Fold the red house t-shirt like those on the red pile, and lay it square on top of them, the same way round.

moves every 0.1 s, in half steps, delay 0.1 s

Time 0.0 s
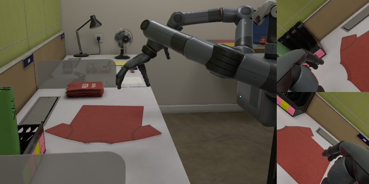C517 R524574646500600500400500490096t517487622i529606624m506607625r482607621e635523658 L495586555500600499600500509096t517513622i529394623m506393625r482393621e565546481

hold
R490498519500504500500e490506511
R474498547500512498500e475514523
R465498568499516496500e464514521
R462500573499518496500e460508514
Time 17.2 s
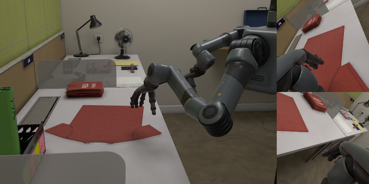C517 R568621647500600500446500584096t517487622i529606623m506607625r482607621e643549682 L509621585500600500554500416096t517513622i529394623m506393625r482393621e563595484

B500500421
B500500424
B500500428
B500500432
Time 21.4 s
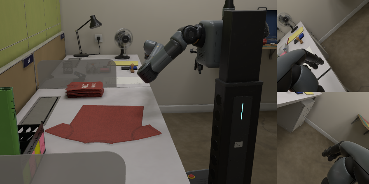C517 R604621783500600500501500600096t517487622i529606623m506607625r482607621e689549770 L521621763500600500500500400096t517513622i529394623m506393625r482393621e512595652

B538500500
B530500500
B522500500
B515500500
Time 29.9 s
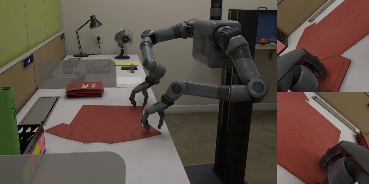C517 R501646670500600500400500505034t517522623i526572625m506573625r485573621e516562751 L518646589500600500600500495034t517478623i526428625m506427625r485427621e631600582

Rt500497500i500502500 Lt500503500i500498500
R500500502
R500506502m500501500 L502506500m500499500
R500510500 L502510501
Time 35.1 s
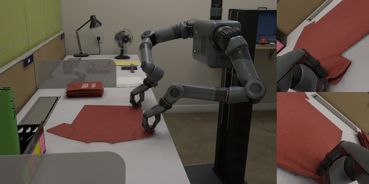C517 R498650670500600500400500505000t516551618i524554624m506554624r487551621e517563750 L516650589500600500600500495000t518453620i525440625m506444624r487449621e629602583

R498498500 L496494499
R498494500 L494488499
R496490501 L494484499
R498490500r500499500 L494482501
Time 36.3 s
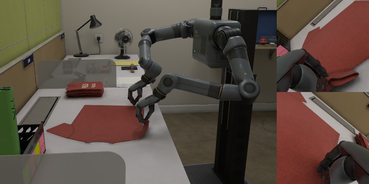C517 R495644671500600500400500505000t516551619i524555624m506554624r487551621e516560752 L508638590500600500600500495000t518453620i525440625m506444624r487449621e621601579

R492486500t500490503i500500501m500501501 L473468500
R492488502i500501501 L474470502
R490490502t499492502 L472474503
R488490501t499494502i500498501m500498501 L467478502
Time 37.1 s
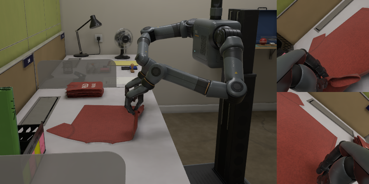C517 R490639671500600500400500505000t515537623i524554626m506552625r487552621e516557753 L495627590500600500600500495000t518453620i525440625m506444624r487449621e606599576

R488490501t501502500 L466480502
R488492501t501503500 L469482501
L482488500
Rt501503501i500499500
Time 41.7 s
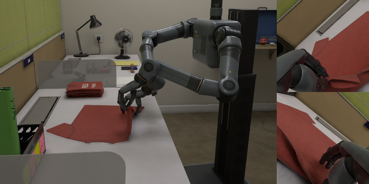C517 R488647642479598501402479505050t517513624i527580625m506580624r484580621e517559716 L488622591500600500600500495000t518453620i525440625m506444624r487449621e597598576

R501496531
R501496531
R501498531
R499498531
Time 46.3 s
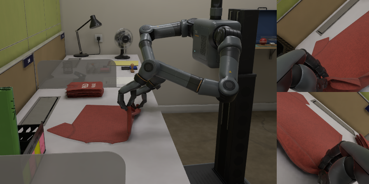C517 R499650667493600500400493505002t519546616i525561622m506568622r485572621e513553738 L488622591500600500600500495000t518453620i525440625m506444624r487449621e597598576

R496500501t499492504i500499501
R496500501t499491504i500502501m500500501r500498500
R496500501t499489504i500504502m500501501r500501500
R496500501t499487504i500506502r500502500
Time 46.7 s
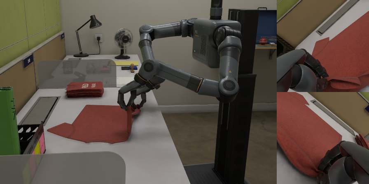C517 R498650667493600500400493505007t518540620i525561623m506565623r486564621e513553738 L488622591500600500600500495000t518453620i525440625m506444624r487449621e597598576

R496500499t499492502i500502501m500500501r500500499
R496500499t500500501m500501501r500496499
R496502501t500509498i500495499m500498500
R496502501t502521493i499489496m500495498
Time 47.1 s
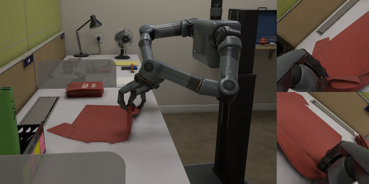C517 R498650667493600500400493505019t517531623i525565624m506566624r486565621e513553738 L488622591500600500600500495000t518453620i525440625m506444624r487449621e597598576

R494502501t503530487i499483494m500491497r500498500
Rt504527487i499484494m500491497r500498500
R496500501
R496500501t504522488i499484494m500493497r500498500
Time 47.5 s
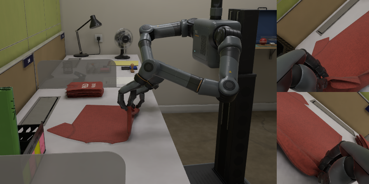C517 R497650667493600500400493505000t518544620i525559623m506562623r486561620e513553738 L488622591500600500600500495000t518453620i525440625m506444624r487449621e597598576

R496500501t504523488i499483493m500492497r500497500
R496500501
R496500501i499482493
Rt504524487m500491497r500498500
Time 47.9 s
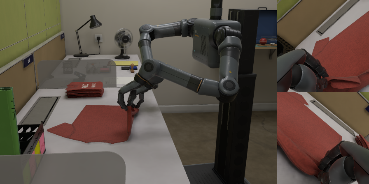C517 R496650667493600500400493505000t518545620i525560623m506561623r486558621e513553738 L488622591500600500600500495000t518453620i525440625m506444624r487449621e597598576

hold
Ri498481492
Rt504525487m500491497
hold
Ri498480492r500499500
Rt504525486
Rt504526486m500490496
R498500500r500499500
R498496500
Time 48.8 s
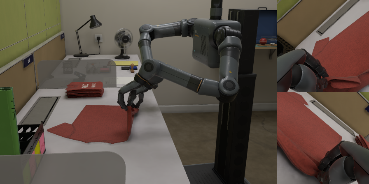C517 R496650667493600500400493505000t518545621i525560624m506560624r487555621e513552738 L488622591500600500600500495000t518453620i525440625m506444624r487449621e597598576

R496490499i498479491r500499500
R496486499t504527485m500490496
R496484501r500499500
R496484501
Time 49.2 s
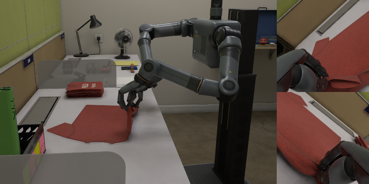C517 R495647667493600500400493505000t518545621i525560624m506559624r487555621e513551739 L488622591500600500600500495000t518453620i525440625m506444624r487449621e597598576

R496486499i498478491
R496486499
R496486501
R496490501t504528484m500489495r500499500
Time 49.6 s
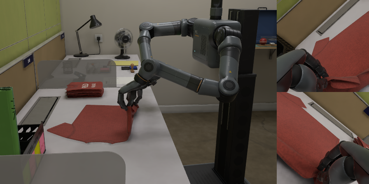C517 R494644667493600500400493505000t518544621i525559625m506559624r487554621e513549740 L488622591500600500600500495000t518453620i525440625m506444624r487449621e597598576

hold
hold
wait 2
R496494501501500498500 L494498499
R490486502501500494500 L488498501
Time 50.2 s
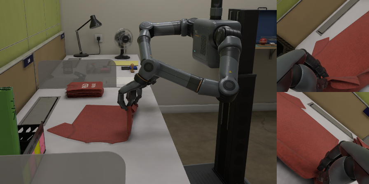C517 R493643667493600500400493505000t518544621i525559625m506558624r487553621e513548740 L488622591500600500600500495000t518453620i525440625m506444624r487449621e597598576

R486482501499500494500i498478490 L484498502
R486482503499500494500 L484496502
R486482503501500494500 L486496501
R486484501501500494500 L484498502
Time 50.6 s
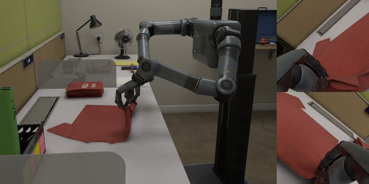C517 R491640667497600500400497505000t518544621i525559625m506558624r487553621e513546742 L484622591500600500600500495000t518453620i525440625m506444624r487449621e594597577

R486490501 L478502501
R484498504 L469510501
R482500502 L466512502
R482500502 L466512502
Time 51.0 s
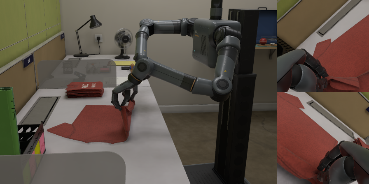C517 R488638668500600500400500505000t518544621i525559625m506558624r487553621e513544744 L480623591500600500600500495000t518453620i525440625m506444624r487449621e589597578

R482500502 L467510502
R482502502 L467512502
R484504502499500496500 L467518502500500498500
R486508501498500492500 L469524501501500494500
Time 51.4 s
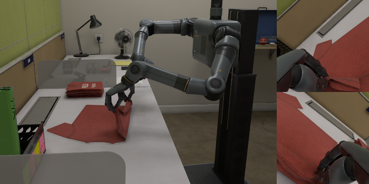C517 R484638668500600500400500505000t518544621i525559625m506558624r487553621e513545744 L472625592501600500600499495000t518453620i525440625m506444624r487449621e583596580

R484510502500500492500 L471526501500500492500
R484508500500500490500 L471524501498500490500
R485508499498500490500 L470526503498500490500
R486510501498500492500 L470526503500500492500
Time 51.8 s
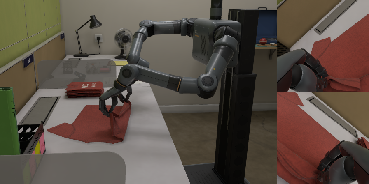C517 R481640668506600500400506505000t518544621i525559625m506558624r487553621e513546745 L466631592507600500600493495000t518453620i525440625m506444624r487449621e575594583

R486510501500500492500 L471526501500500492500
R486508501500500492500 L473522500498500492500
R492504500 L484514502
R498500500500500498500
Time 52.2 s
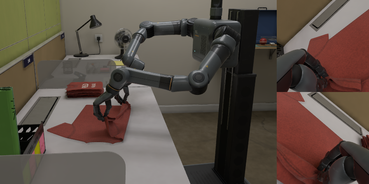C517 R478642669513599499401513505000t518544621i525559625m506558624r487553621e513548745 L460637592514599499599486495000t518453620i525440625m506444624r487449621e566591588

Lt504476486
L502498500
hold
hold
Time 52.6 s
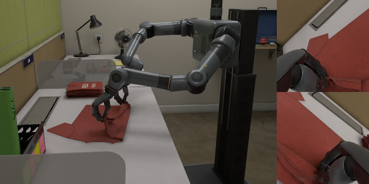C517 R477642668514599499401514505000t518544621i525559625m506558624r487553621e513548745 L459637592514599499599486495000t518453620i525440625m506444624r487449621e565591588

hold
hold
R502506500501500504500 L498508499501500504500
R502510500500500508500 L494518499502500508500
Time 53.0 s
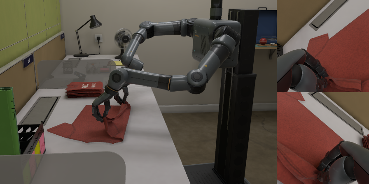C517 R477642669514599499401514505000t518544621i525559625m506558624r487553621e513548745 L459637592514599499599486495000t518453620i525440625m506444624r487449621e565591588

R502512500500500508500 L492524500500500508500
R502512500500500508500 L490522500500498508500
R502512500500500510500 L492522502500498510500
R502512500500500510500 L492522502500500510500
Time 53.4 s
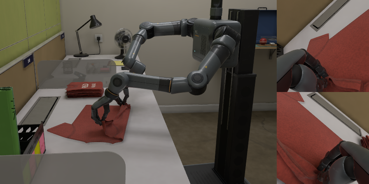C517 R477645668508600499400508505000t518544621i525559625m506558624r487553621e513549743 L457642592508600499600492495000t518453620i525440625m506444624r487449621e566593589

R502512500500500510500 L494522499500500510500
R502510501500500508500t504528485 L492520500500500508500t504476487
R498506500501500504500t503520490i499483493m500492497r500501500 L490514500t503484492i498519492m500508496r500498500
R492502502t500503498i499493497m500498499r500505501 L490504502500500502500t501500500i499508497m500502499r499494500
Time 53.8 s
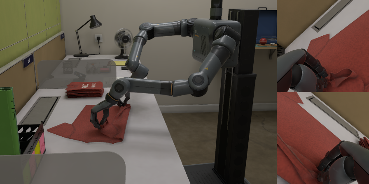C517 R477647668500600499400500505000t518544621i525559625m506558624r487553621e513550742 L455647592501600500600499495000t518453620i525440625m506444624r487449621e568595590

R490500502t499490502i500501499m500502500r499508500 L490500500t499513503i500500499m500496500r499492500
R490500500t499489502i500501500r499506500 L490498500t499514504i500501499m500497500
R490500500t500484503i501507501m500507501r499507500 L490498500t499520503i500495499m500492500r499491500
R492500500t500492502i500504501m500503501r500503500 L490502500t500509502i500497501m500497501r500496500
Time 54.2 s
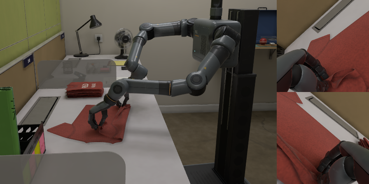C517 R475647669500600500400500505005t517538622i525558624m506559624r486559621e513550742 L453647593500600500600500495004t517461622i525441624m506441624r486442621e566595592

R492500500t500492500i501507500m500507500r499507500 L490500500t500508500i501493500m500493500r499492500
R492500500t500499500i500502500m500501500r500502500 L490500500t500501500i500497500m500498500r500497500
R490500500t500495500i501506500m500506500r499507500 L490500500t500505500i501493500m500493500r499493500
R490498500t500499500i500502500m500502500r500502500 L490500500t500501500i500498500m500498500r500498500
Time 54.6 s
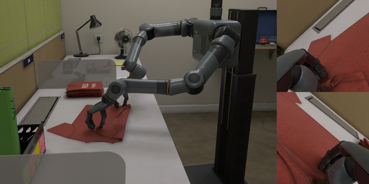C517 R473648669500600500400500505021t517528624i525565625m506565624r486566621e513551741 L450647593501600500600499495021t517472624i525435624m506435624r486434621e563593593

R486498501500500502500t500495500i501506500m500506500r499506500 L484498502500500502500t500506500i501494500m500494500r499495500
R482498502501500504500t500499500i500501500m500501500r500501500 L478498501501500504500t500502500i500499500m500499500r500499500
R482498500499500504500t500495500i500505500m500505500r500505500 L476498502499500504500t500505500i500495500m500495500r500495500
R480498501499500504500t500498500i500501500m500501500r500501500 L476498502499500504500t500502500i500498500m500498500r500498500
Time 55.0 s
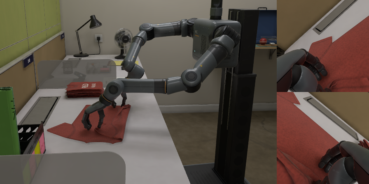C517 R470647669499600500400499505029t517524624i526570625m506570625r485570621e513551741 L447647593499600500600501495030t517476624i526430624m506430625r485430621e560592595

R480500501501500504500t500495500i500505500m500505500r500504500 L476500502501500504500t500504500i500496500m500496500r500496500
R482500500501500504500t500499500i500501500m500501500r500501500 L476498502501500504500t500502500i500498500m500498500r500498500
R482498502t500496500i500504500m500504500r500504500 L476498502499500504500t500504500i500496500m500496500r500496500
R480498503499500504500t500498500i500501500m500501500r500501500 L476498502499500504500t500502500i500498500m500498500r500498500
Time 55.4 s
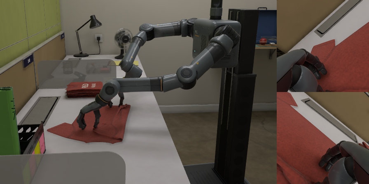C517 R466647669496600500400496505036t516521624i526573625m506573625r485573621e513551740 L441647593497600500600503495036t517479624i526427625m506427625r485427621e555588598

R480498503t500495500i500504500m500504500r500504500 L475498500501500504500t500504500i500497500m500496500r500496500
R482496500501500504500 L476496502501500504500i500498500m500498500
R482484500 L482484500
R485474499 L486472501
